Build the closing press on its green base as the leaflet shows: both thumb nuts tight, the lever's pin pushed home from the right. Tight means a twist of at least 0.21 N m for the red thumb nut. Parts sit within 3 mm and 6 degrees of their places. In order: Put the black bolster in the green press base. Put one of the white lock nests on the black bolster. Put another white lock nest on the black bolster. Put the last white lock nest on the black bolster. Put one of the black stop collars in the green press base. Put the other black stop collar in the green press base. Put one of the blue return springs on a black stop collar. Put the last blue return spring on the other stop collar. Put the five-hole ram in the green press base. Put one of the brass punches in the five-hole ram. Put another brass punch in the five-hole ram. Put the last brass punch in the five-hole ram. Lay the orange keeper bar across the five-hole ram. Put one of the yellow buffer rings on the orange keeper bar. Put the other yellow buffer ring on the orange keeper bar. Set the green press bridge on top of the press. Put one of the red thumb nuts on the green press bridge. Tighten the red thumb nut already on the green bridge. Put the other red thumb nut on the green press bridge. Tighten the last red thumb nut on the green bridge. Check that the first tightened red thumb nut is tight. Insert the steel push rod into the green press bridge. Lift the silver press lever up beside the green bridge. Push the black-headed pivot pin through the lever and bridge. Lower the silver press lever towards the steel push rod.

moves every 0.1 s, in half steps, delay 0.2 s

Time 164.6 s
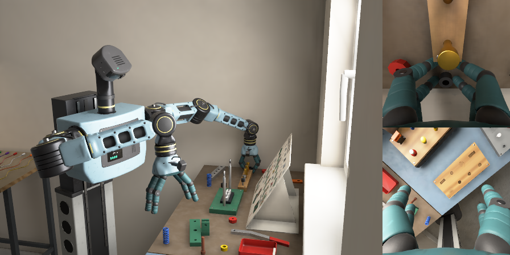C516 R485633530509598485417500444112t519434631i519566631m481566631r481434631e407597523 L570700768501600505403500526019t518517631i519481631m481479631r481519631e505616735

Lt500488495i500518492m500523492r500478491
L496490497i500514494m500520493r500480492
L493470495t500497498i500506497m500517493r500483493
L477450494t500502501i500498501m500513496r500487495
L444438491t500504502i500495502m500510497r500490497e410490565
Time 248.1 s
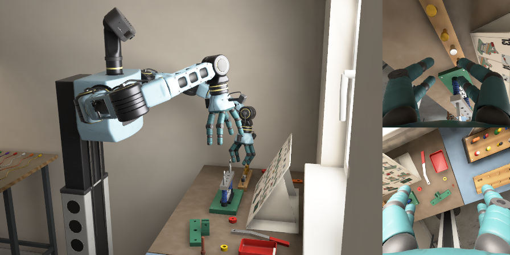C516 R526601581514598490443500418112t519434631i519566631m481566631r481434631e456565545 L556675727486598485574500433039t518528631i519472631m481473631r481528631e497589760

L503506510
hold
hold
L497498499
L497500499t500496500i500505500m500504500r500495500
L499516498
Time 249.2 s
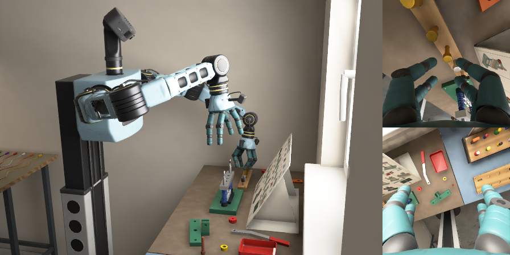C516 R526601581514598490443500418112t519434631i519566631m481566631r481434631e456565545 L558683731485598485572500430028t518522631i519478631m481477631r481522631e499593756

Lt500501501i500497501m500498501r500503501
Li500497501r500503501
hold
hold
Lt500495500i500504500m500504500r500495500
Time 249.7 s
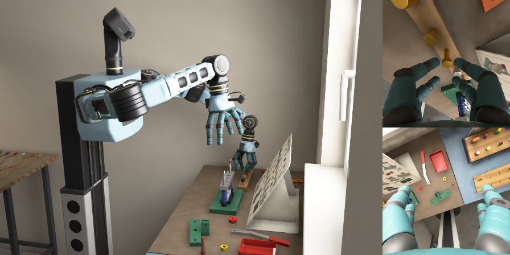C516 R526601581514598490443500418112t519434631i519566631m481566631r481434631e456565545 L558686731485598485572500430023t518520631i519481631m481481630r481519631e500595754

Lm500504500r500495500
Lt500495500m500504500r500495500
Lt500495500i500504500m500504500r500495500
Lt500496500i500504500m500504500r500496500
Li500504500m500504500
Lt500498499i500504499m500503499r500496499
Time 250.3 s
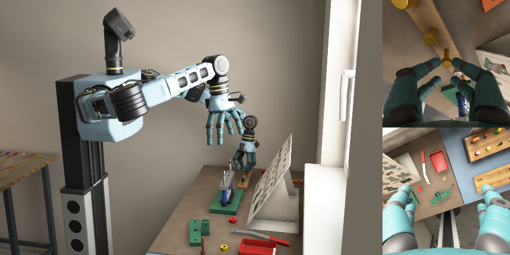C516 R526601581514598490443500418112t519434631i519566631m481566631r481434631e456565545 L558686731485598485572500430015t518515631i519484631m481484631r481515631e500595754

Lt500493497i500511496m500509497r500490496
Lt500489495i500516493m500513494r500485493
Lt500490496i500515493r500488494
L497486499t500490496i500516493m500508496r500492496
L496462497i500515494
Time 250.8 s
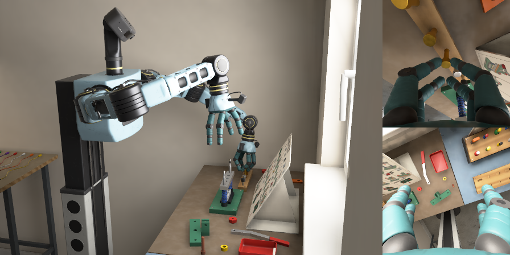C516 R526601581514598490443500418112t519434631i519566631m481566631r481434631e456565545 L559686731485598485572500430010t518513630i519486631m481493628r481505628e500595754

L497442486
L497432468
L496430448e504466503
L495432430
L495436421
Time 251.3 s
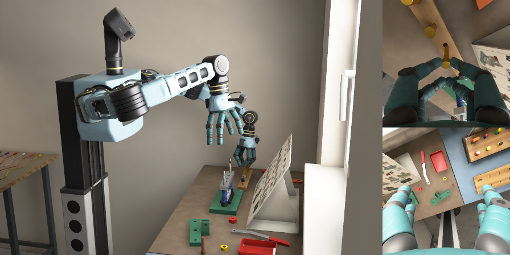C516 R526601581514598490443500418112t519434631i519566631m481566631r481434631e456565545 L558677729486598485572500430010t518512630i519486631m481493628r481505628e499590757

L494438415
L493440416
L489440413
L482446413
L472454411
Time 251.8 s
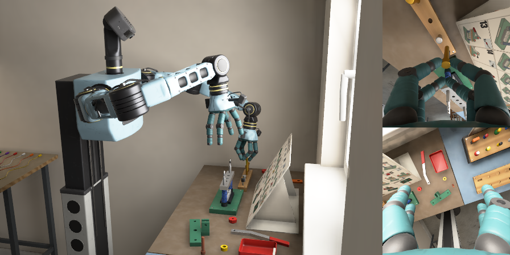C516 R526601581514598490443500418112t519434631i519566631m481566631r481434631e456565545 L558666714486598485572500430010t518512630i519486631m481493628r481505628e501586755

L463462411
L456466410
L449470414
L443474417
L433484436e507486492
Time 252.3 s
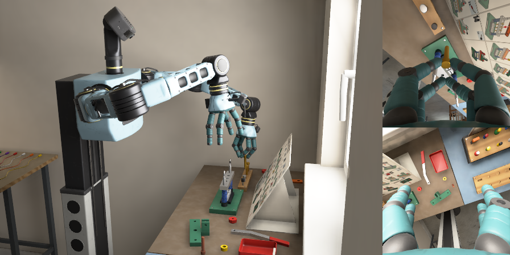C516 R526601581514598490443500418112t519434631i519566631m481566631r481434631e456565545 L553657696486598485572500430010t518512630i519486631m481493628r481505628e503584752

L421500464e491494514
L418512493e482496527
L425518507e476506533
L445516511e482502525
L468510508e490506512
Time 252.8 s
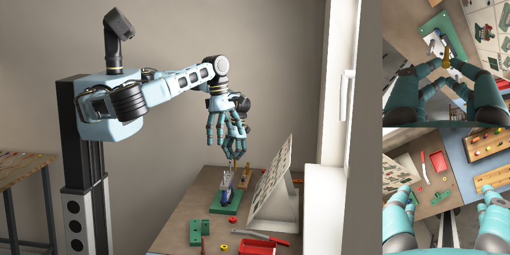C516 R526601580514599490443500418112t519434631i519566631m481566631r481434631e456565545 L540655685486598485572500430010t518512630i519486631m481493628r481505628e503582753

L484504504e497500504
Le500500500
hold
hold
hold
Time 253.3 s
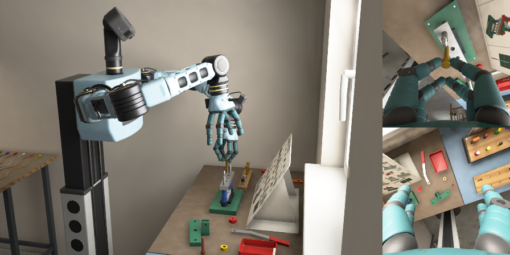C516 R526601581514598490443500418112t519434631i519566631m481566631r481434631e456565545 L533657686486598485572500430010t518512630i519486631m481493628r481505628e500582756

L500500496501502502500
L503500492
L503502487501500502500
L503502485501500502500
L503502485501500502500
L504502487501500502500
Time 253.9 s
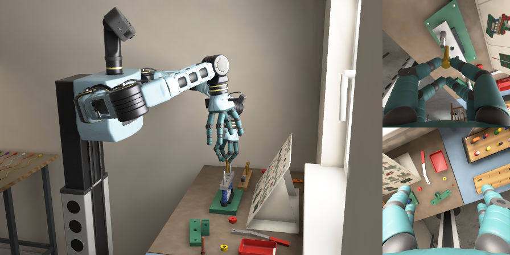C516 R526601581514598490443500418112t519434631i519566631m481566631r481434631e456565545 L533657685485598485571501430010t518512630i519486631m481493628r481505628e501582755

L503502487501500502500
L502502490501500502500
L502504495
L499506498
L497508499
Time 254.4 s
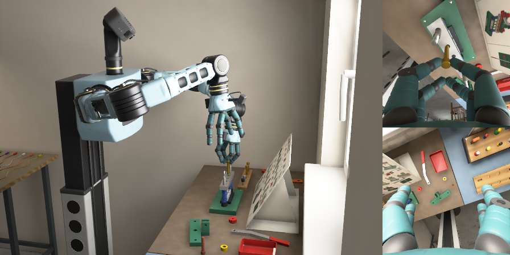C516 R526601581514598490443500418112t519434631i519566631m481566631r481434631e456565545 L534658683483598486571503430010t518512630i519486631m481493628r481505628e504583752

L497510499t500491497i500516493m500507497r500493497
L498512501
hold
Lr500494497
Lt500492497i500515493m500506497
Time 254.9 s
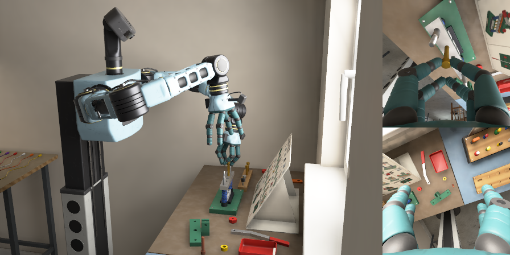C516 R526601581514598490443500418112t519434631i519566631m481566631r481434631e456565545 L535660682482597486571503430010t518513631i519486631m481493628r481505628e504584751

L497500499i500514494m500505498r500495498
hold
hold
L498516501
L498534501t500493498i500513495r500495498
L498548501
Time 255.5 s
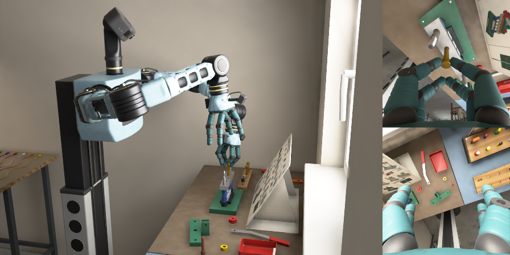C516 R526601581514598490443500418112t519434631i519566631m481566631r481434631e456565545 L535661682483598486571503430010t518513631i519486631m481493628r481505628e504584751

L498550501
L497542499i500512495m500504498r500496498
L497530499t500493498i500511496m500503499r500497499
L496518500t500494498i500510496m500502499r500498499
hold
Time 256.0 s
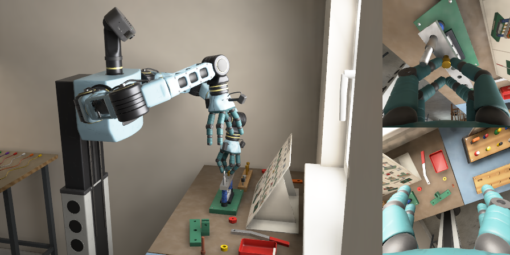C516 R526601581514598490443500418112t519434631i519566631m481566631r481434631e456565545 L535670682482597486571503430010t518513631i519487631m481493628r481505628e505587749

L496504502t500495498i500509496m500501499r500499499
Li500509497m500501500r500499500
hold
Lt500494498i500511496m500504499r500497499
L498498501500500500500t500493498i500513495m500505498r500496498
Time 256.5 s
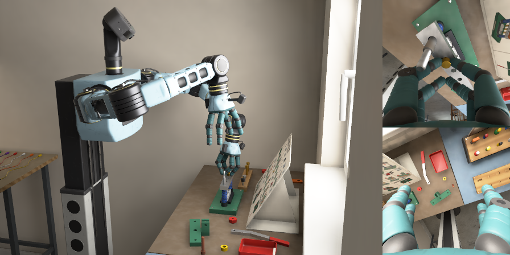C516 R526601580514598490443500418112t519434631i519566631m481566631r481434631e456565545 L535671682483598486571502430011t518513631i519486631m481492629r481506629e505588749

hold
hold
Li500512495
hold
hold
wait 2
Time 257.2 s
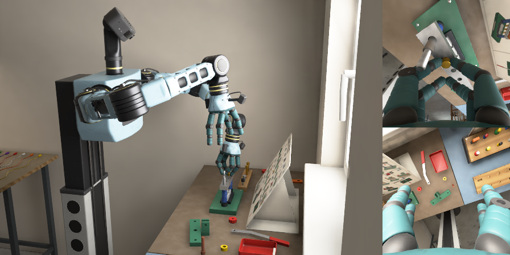C516 R526601581514598490443500418112t519434631i519566631m481566631r481434631e456565545 L535671682483598486571502430010t518513631i519486631m481493629r481506628e505588749

Lt500495498i500509497m500503499r500497499
Lt500499500i500502500m500501500r500499500
Lt500501500i500499500m500499500r500501500
Lt500504500i500497500m500497500r500503500
Lt500506500i500495499m500494500r500507500
Lt500508499i500492499m500490501r500511501
Lt500505500i500495500m500490502r500511502
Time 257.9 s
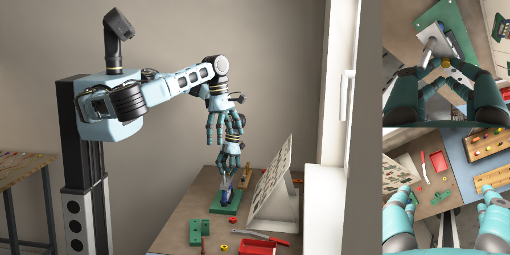C516 R526601581514598490443500418112t519434631i519566631m481566631r481434631e456565545 L535671682483598486571502430015t518515631i519484631m481491629r481507629e505588749

Li500498500r500509502
L498494501m500495501
L497474504501500502500
L499448512
L508420537r500501500
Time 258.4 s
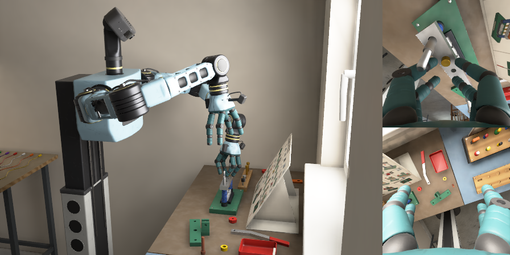C516 R526601581514598490443500418112t519434631i519566631m481566631r481434631e456565545 L535671682483598486571502430026t518521631i519479631m481481631r481519631e505588749

L515408564500494500500r500501500
L532424596500474500500
L544454617500448500500
L558498625500420500500
L565534626500402500500
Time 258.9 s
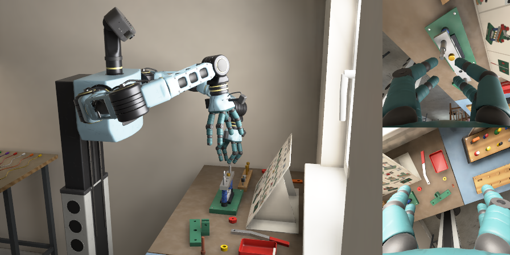C516 R526601580514598490443500418112t519434631i519566631m481566631r481434631e456565545 L537657691484598485574502433026t518521631i519479631m481479631r481521631e500583757

L569556624501392497500
L569564624503386496500
L569566624503384496500e482512514
L569566624503384496500e493512504
L564562615503392496500e504512495
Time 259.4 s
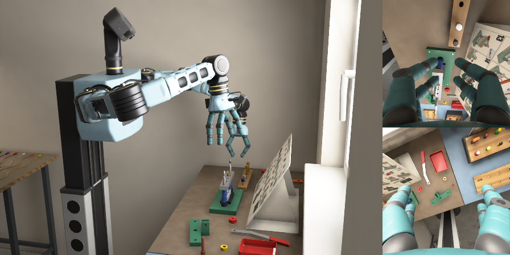C516 R526601581514598490443500418112t519434631i519566631m481566631r481434631e456565545 L551663715496598478600502492026t518521631i519479631m481479631r481521631e491584766

L557558606503402496500
L547544582503422496500
L533532559504442498500
L518518536504466498500
hold
